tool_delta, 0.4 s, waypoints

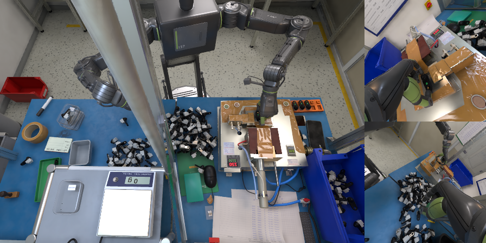R -179 777 401, 0 100 -3, 99 0 16, 6, tips 15 32 124, 15 62 125, 6 44 74, -10 40 66, -21 38 59. L 336 886 423, 1 100 2, 1 -2 100, 31, tips 15 -15 110, 16 -77 107, 7 -44 66, -10 -40 59, -21 -40 53. Base. Camera 1014, -3 91 41, 100 3 0

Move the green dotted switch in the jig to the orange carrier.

R500500500500500500499t500500500i500500500m500500500r500500500l501500500 L500500486500500500485t501495498i501505499m500500501r500499501l500500501 B500500500
